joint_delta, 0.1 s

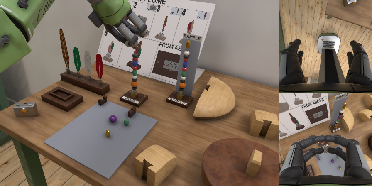R joints -1 4 58 55 126 102 -89, 673 -283 208, 51 -37 -78, -59 -81 0, 0, tips 18 -7 130, 18 5 130, -18 13 130, -18 -13 130. L joints -22 -37 76 77 110 159 -138, 381 76 127, 0 0 -100, 0 -100 0, 126, tips 18 74 147, 18 -74 147, -18 -74 147, -18 74 147. Torso joints 789. Base. Camera 121 -459 405, 82 23 -53, 29 -96 3

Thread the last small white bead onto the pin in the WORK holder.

R512564465459537465489500t500503499i500496498m500497499r500503499 L500499501500500500500500 B500500500
